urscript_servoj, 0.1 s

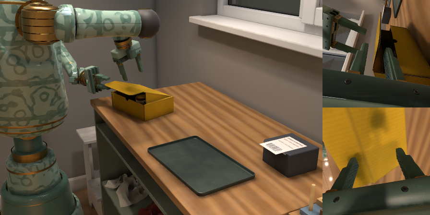R joints 91 7 -98 97 97 -95 21, 445 46 172, 26 6 -96, 95 18 27, 70. L joints 62 59 -117 101 26 57 -103, 370 144 118, 33 -94 3, 8 0 -100, 30. Torso joints 382. Base. Camera -186 -1369 605, 44 83 -35, 88 -48 -3
servoj([1.5840, 0.1239, -1.7110, 1.6955, 1.7016, -1.6533, 0.3699]) # right
rq_move(92) # right
servoj([1.0881, 1.0337, -2.0391, 1.7681, 0.4614, 0.9919, -1.7914]) # left
rq_move(186) # left
set_torso([0.382])
set_base([0.000, 0.000, 0.0000])

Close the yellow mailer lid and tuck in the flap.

servoj([1.0755, 1.0248, -2.0255, 1.7695, 0.4724, 0.9829, -1.8165]) # left
set_base([0.000, 0.000, 0.0004])
